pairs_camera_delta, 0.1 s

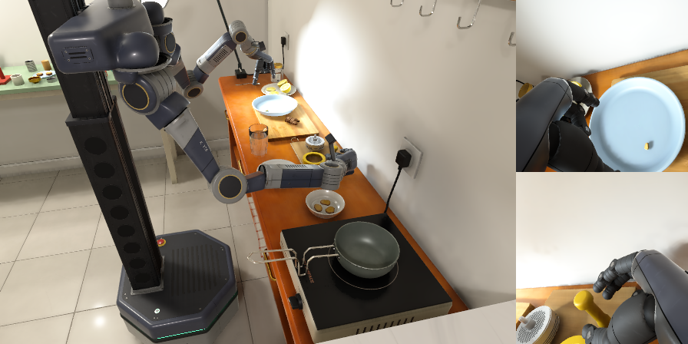R 273 -61 1169, -20 -19 96, 97 -16 17, 38, tips 15 20 124, 24 74 125, 7 73 126, -10 41 61, -21 40 57. L 28 -401 1433, 2 81 58, -76 40 -52, 66, tips 15 9 124, 15 -102 125, 6 -43 74, -10 -40 66, -21 -39 59. Base. Camera 688, -2 -81 -58

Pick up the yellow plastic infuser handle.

R: position x=+0 y=+0 z=+0 grip=+1 thumb thumb_x=+0 thumb_y=+0 thumb_z=+0 index index_x=+0 index_y=+1 index_z=+0 middle middle_x=+0 middle_y=+0 middle_z=+0 ring ring_x=+0 ring_y=+1 ring_z=+3 little little_x=+1 little_y=+0 little_z=+2 | L: position x=+0 y=+0 z=+0 grip=-1 thumb thumb_x=+0 thumb_y=+0 thumb_z=+0 index index_x=+0 index_y=+0 index_z=+0 middle middle_x=+0 middle_y=+0 middle_z=+0 ring ring_x=+0 ring_y=+0 ring_z=+0 little little_x=+0 little_y=+0 little_z=+0 | base forward=+0 left=+0 turn_left=+0.0
